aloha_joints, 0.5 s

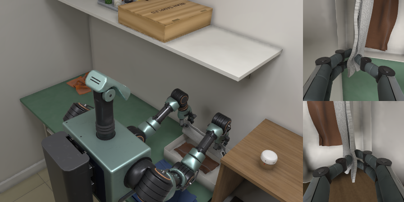R joints 44 -14 76 -9 -100 4, 681 -117 179, 36 7 -93, 93 0 36, 2, tips 0 -10 146, 12 9 148, -12 9 147. L joints 44 -15 76 -10 -99 4, 681 114 179, 36 -7 -93, -93 0 -36, 1, tips 0 10 145, 12 -7 147, -12 -8 147. Torso joints 694. Base. Camera -368 -665 1243, 56 59 -58, 74 -67 4
[0.772, -0.256, 1.331, -0.167, -1.733, 0.075, 0.01, 0.000, 0.010, 0.145, 0.012, -0.007, 0.147, -0.012, -0.008, 0.147, 0.776, -0.245, 1.330, -0.153, -1.740, 0.073, 0.02, 0.000, -0.010, 0.146, 0.012, 0.009, 0.148, -0.012, 0.009, 0.147, 0.694, 0.000, 0.000, 0.000]

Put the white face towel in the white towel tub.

[0.833, -0.266, 1.170, -0.184, -1.609, 0.136, 0.00, 0.000, -0.007, 0.137, 0.012, 0.007, 0.140, -0.012, 0.005, 0.141, 0.861, -0.191, 1.142, -0.096, -1.615, 0.055, 0.00, 0.000, 0.010, 0.136, 0.012, -0.008, 0.140, -0.012, -0.007, 0.140, 0.694, 0.000, 0.000, 0.000]
